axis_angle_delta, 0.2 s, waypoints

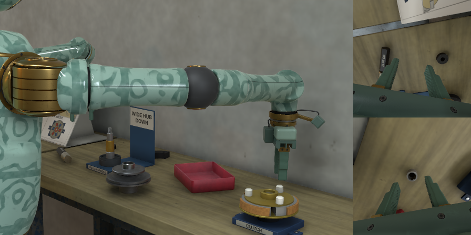R 646 -397 68, 0 0 -100, -71 -70 0, 48. L 559 310 113, 0 0 -100, 92 -38 0, 50. Base. Camera -503 -1181 472, 69 69 -19, 71 -71 1

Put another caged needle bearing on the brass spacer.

right position: 0.1 0.0 -0.3
left position: 0.0 0.0 0.0
base: 0.0 0.0 0.0
